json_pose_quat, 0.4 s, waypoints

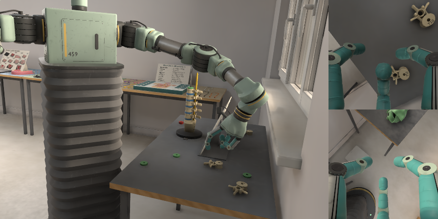R 527 -325 435, 58 -14 -80, -48 -85 -20, 44, tips 0 -30 147, 26 15 147, -26 15 147. L 518 399 139, -35 -19 -92, -59 80 6, 48, tips 0 32 139, 38 -22 146, 18 11 95. Base. Camera 1250 -224 523, -86 45 -25, 45 89 5
{"right": {"position": [0.527, -0.325, 0.435], "rotation": [0.015, -0.911, 0.270, -0.313], "gripper": 0.044, "thumb": [0.000, -0.030, 0.147], "index": [0.026, 0.015, 0.147], "middle": [-0.026, 0.015, 0.147]}, "left": {"position": [0.518, 0.399, 0.139], "rotation": [0.199, 0.311, -0.928, 0.035], "gripper": 0.048, "thumb": [0.000, 0.032, 0.139], "index": [0.038, -0.022, 0.146], "middle": [0.018, 0.011, 0.095]}, "base": [0.000, 0.000, 0.000]}

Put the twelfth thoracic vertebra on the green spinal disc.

{"right": {"position": [0.528, -0.325, 0.435]}, "left": {"position": [0.521, 0.410, 0.129], "rotation": [0.177, 0.555, -0.808, 0.093], "middle": [0.017, 0.011, 0.095]}}
